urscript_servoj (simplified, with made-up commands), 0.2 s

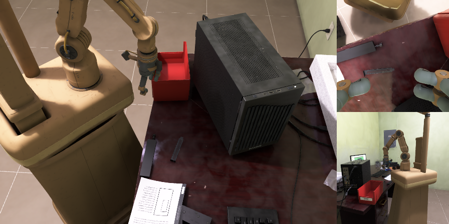R joints 51 9 131 -12 46 -88, 202 -171 230, 0 1 -100, 90 43 0, 44, tips 0 -30 109, 10 28 109, -10 28 109. Torso joints 499. Camera -209 -744 958, 41 48 -78, 75 -66 -1
servoj([0.8826, 0.1634, 2.2874, -0.2068, 0.8096, -1.5446])
rq_move(149)
set_thumb([0.000, -0.030, 0.109])
set_index([0.010, 0.028, 0.109])
set_middle([-0.010, 0.028, 0.109])
set_torso([0.499])

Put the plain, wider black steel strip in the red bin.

servoj([0.9588, 0.2388, 2.2922, -0.1813, 0.7042, -1.4315])
rq_move(164)
set_thumb([0.000, -0.028, 0.109])
set_index([0.010, 0.027, 0.109])
set_middle([-0.010, 0.027, 0.109])
